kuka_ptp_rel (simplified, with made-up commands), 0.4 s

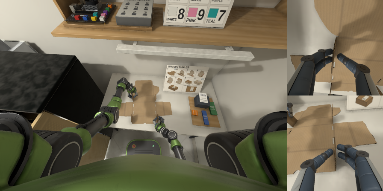R joints -6 -35 99 81 -37 15, 364 -136 57, 81 2 -59, 2 -100 0, 10, tips 0 -13 146, 12 13 147, -12 13 147. L joints -4 28 50 41 -81 89, 600 112 57, -7 0 -100, 2 -100 0, 10, tips 0 14 145, 12 -14 147, -12 -13 147. Torso joints 761. Base. Head 0 60. Camera 99 0 950, 50 0 -87, 0 -100 0

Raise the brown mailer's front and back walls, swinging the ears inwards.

R: PTP_REL {A1 0.09, A2 0.05, A3 0.19, A4 -0.67, A5 -0.18, A6 0.82}
R: GRIP(0.0)
R: SET_thumb({thumb_x 0.0, thumb_y 4.5, thumb_z 0.0})
R: SET_index({index_x 0.0, index_y -4.2, index_z 0.1})
R: SET_middle({middle_x 0.0, middle_y -5.6, middle_z 0.1})
L: PTP_REL {A1 -0.02, A2 -0.41, A3 0.69, A4 -0.02, A5 0.14, A6 -0.10}
L: GRIP(0.0)
L: SET_thumb({thumb_x 0.0, thumb_y -6.0, thumb_z 0.0})
L: SET_index({index_x 0.0, index_y 5.6, index_z 0.1})
L: SET_middle({middle_x 0.0, middle_y 5.9, middle_z 0.2})
